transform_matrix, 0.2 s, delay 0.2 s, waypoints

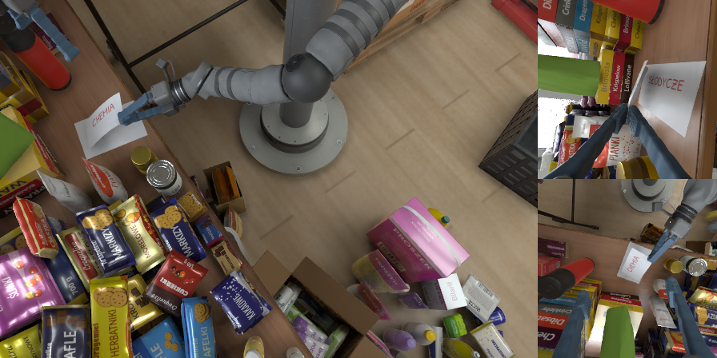R 584 -343 1119, 0 0 -100, 5 100 0, 124. L 593 -245 856, 72 -63 -30, -26 16 -95, 0. Camera 799 332 1824, -26 -15 -95, -52 85 1
right matrix: -0.999 0.053 0.001 0.584 0.053 0.999 -0.001 -0.343 -0.001 -0.001 -1.000 1.119; gripper: 0.124
left matrix: -0.644 -0.260 0.720 0.593 -0.764 0.161 -0.625 -0.245 0.047 -0.952 -0.302 0.856; gripper: 0.000

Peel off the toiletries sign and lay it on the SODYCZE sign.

right matrix: -0.999 0.053 0.001 0.583 0.053 0.999 0.000 -0.343 -0.001 0.000 -1.000 1.118
left matrix: -0.630 -0.506 0.590 0.585 -0.772 0.324 -0.547 -0.239 0.085 -0.799 -0.595 0.812
